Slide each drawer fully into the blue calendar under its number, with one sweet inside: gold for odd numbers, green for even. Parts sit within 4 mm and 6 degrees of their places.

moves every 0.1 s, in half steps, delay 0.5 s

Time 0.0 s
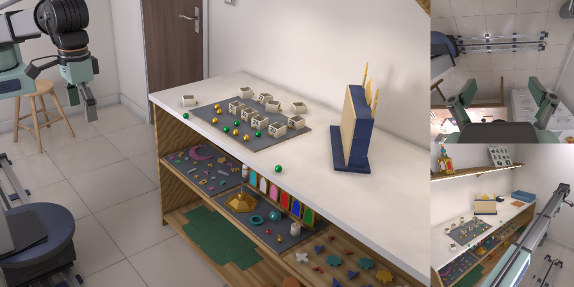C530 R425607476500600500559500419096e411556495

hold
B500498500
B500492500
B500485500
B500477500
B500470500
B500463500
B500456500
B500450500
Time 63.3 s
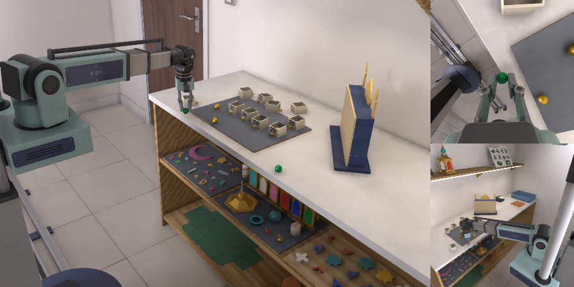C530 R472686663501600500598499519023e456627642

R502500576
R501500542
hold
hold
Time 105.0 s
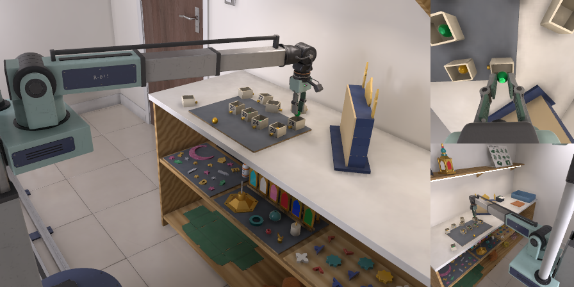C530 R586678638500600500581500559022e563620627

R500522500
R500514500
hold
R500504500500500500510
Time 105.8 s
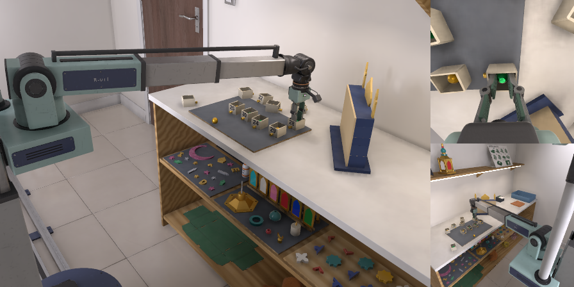C530 R586689638500600500581500559022e563630627

hold
R500500500500500500495
hold
hold
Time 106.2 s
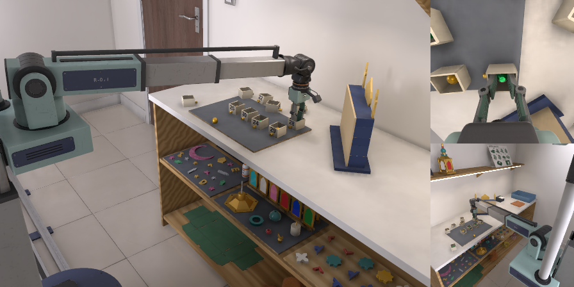C530 R586689638500600500581500559025e563630627

hold
R500482500
R496462500
R474438501502502500500
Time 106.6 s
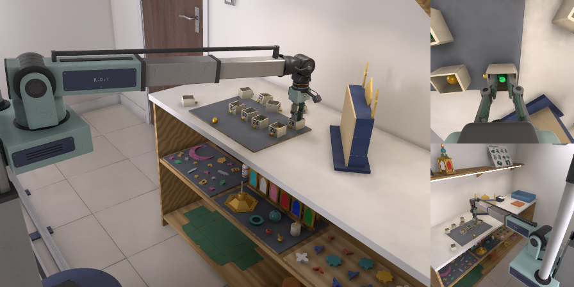C530 R586689638500600500581500559020e563630627

R446426504504506502500
R410444507506512504500
R384472510508516504518
R368496512508518506500
R362504512508518506500
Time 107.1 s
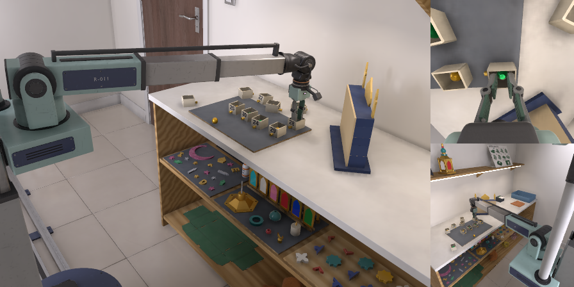C530 R585685638500600500581500559020e563627627

R360508512508518506500
R360508512510518504500
R360508512510518504500
R362508512510518504500
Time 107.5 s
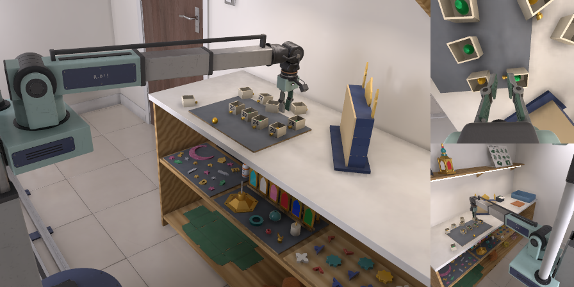C530 R567677639498600504585500552020e546619626

R362508512510518506500
R362508512510518504500
R364508512510518504500
R370508510510518504500
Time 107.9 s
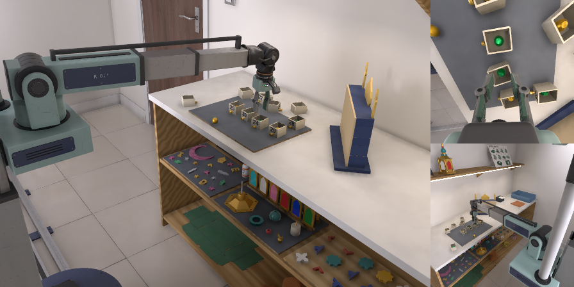C530 R543678641496599510590499543038e523620624

R396506509508514504500
R424504506506510502500
R458502505
hold
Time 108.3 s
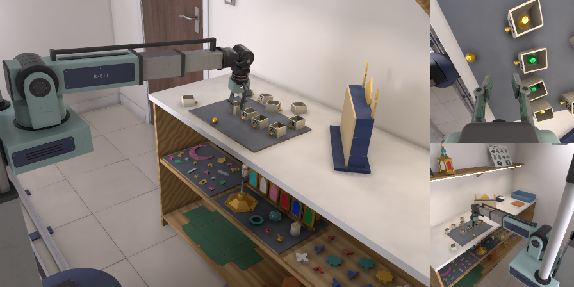C530 R522679643495599515594499534038e506621622

hold
hold
hold
R500514498
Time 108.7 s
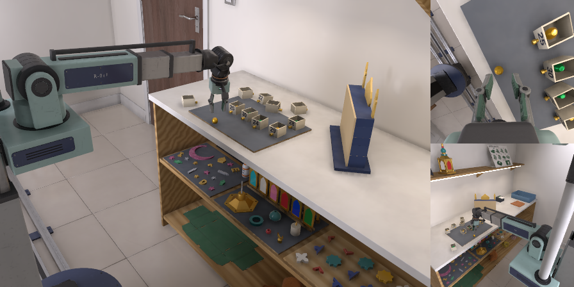C530 R505680644495598520597499526038e488622619

R500528498
R500540500
R500546500
R500540500
R500534500
R500520500
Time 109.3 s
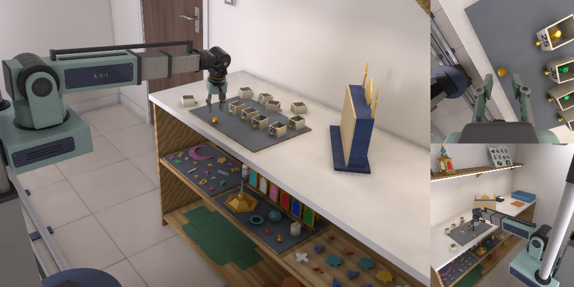C530 R503681645495598520597500526038e486623619

R500510500
R500504500
hold
R500500500500500500481
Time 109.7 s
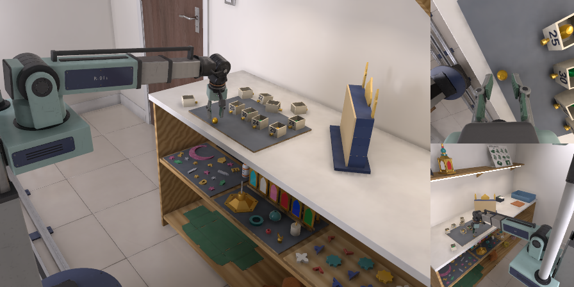C530 R503689645495598520597500526038e486630619

R500500500
hold
hold
hold
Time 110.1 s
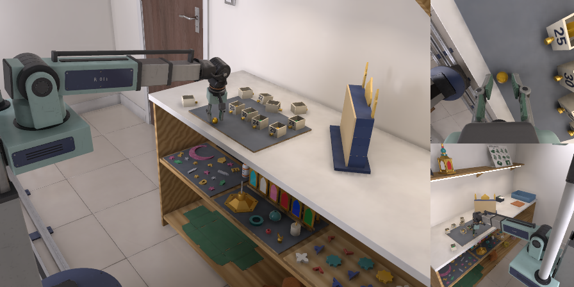C530 R503691645495598520597500526038e486631619

hold
R500500500500500500496
hold
hold
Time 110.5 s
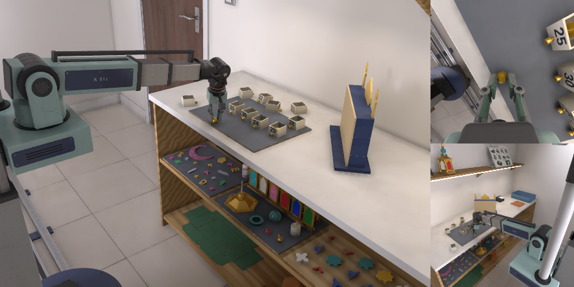C530 R503691645495598520597500526022e486631619

R500484500
R500462500
R502432500
R508412502
R534410511
R563422522
R595454533
R617484542
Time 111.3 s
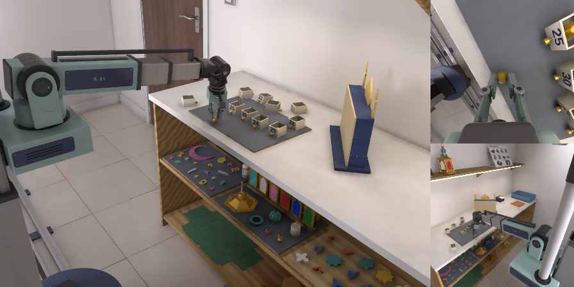C530 R503688645495598520597500526022e486629619

R629506546
R633514546
R633516546
R631516546
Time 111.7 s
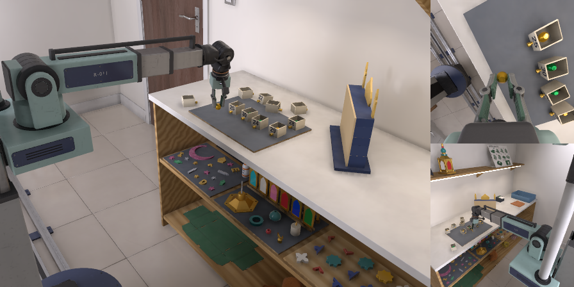C530 R508674646495598520597499526022e490617621

R633516546
R633514544
R633514544
R633514544
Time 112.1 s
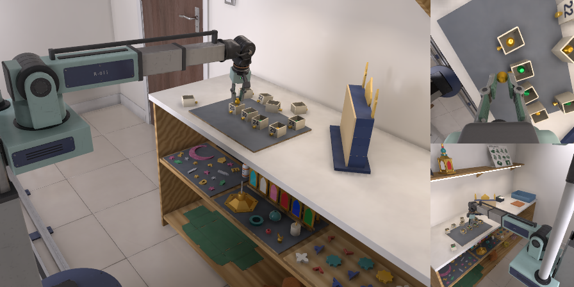C530 R529673654495598520597500526022e511616629

R633516546
R633514546
R631514546
R623514542
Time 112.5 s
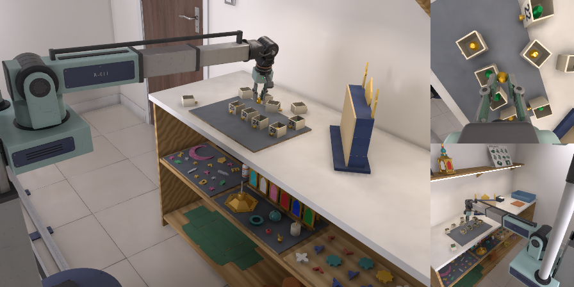C530 R552675661495598520597500526022e533619637

R599512533
R571508524
R540504515
hold
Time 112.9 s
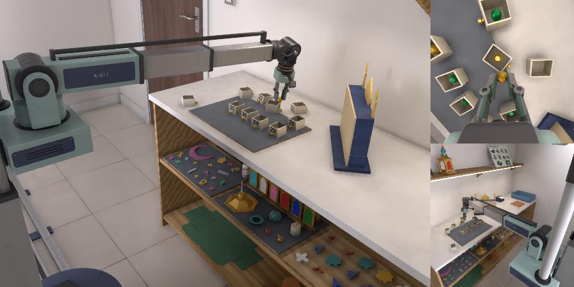C530 R577678670495598520597500526022e562621648

hold
R500500500
hold
hold
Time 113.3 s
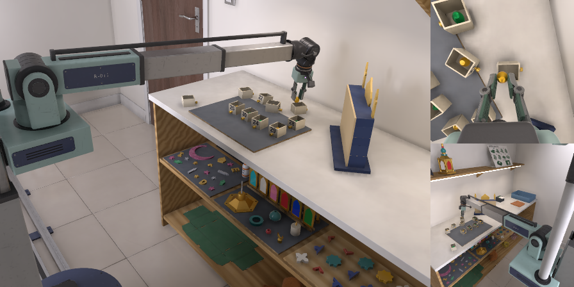C530 R593680675495598520597500526022e574623652

R500514500
R500528500
R500542500
R500546500
R500540500500502500500
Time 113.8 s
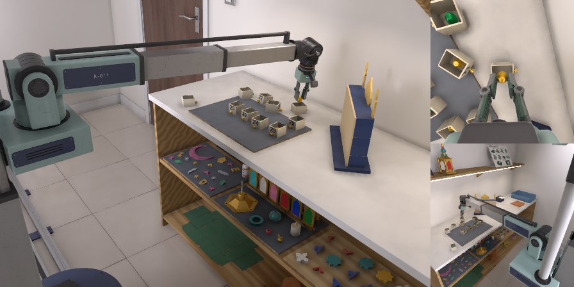C530 R595680676495598520597500526022e576623653

R500532500
R500522500
R500514500
R500508500
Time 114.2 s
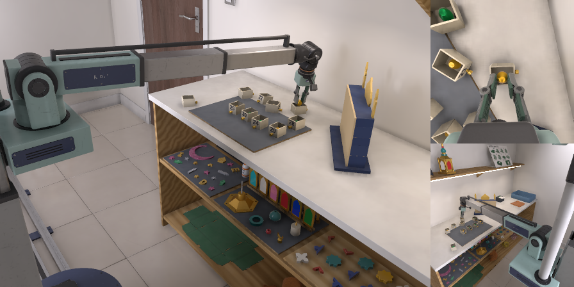C530 R595685676495598520597500526022e576627653

R500504500500500500510
R500502500500500500504
R500500500
hold
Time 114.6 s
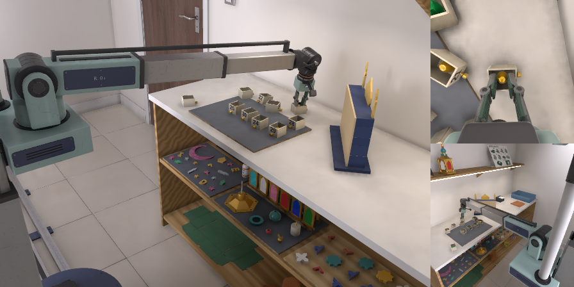C530 R595690676495598520597500525022e576632653

R500500500500500500493
hold
hold
hold
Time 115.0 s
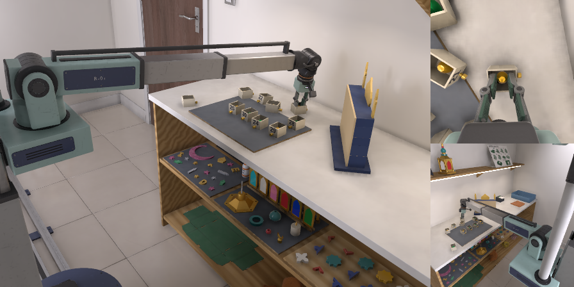C530 R595691676495598520597500525025e576633653

R500482500
R498458498
R488422492500500500503
R477394483
R461376473
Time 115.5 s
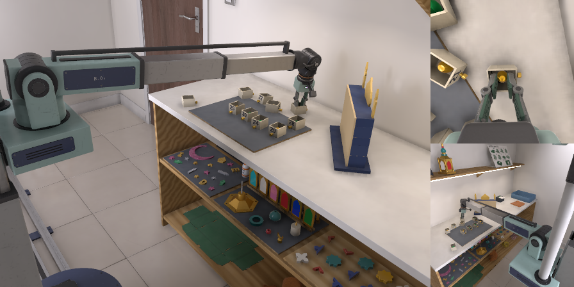C530 R595691676495598520597500525019e576633653

R451378464
R455402467
R467430475
R482462485
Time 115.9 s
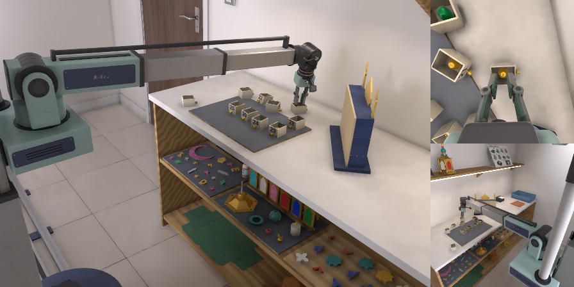C530 R594683676495598520597500525022e575627652

hold
hold
R500500500
hold
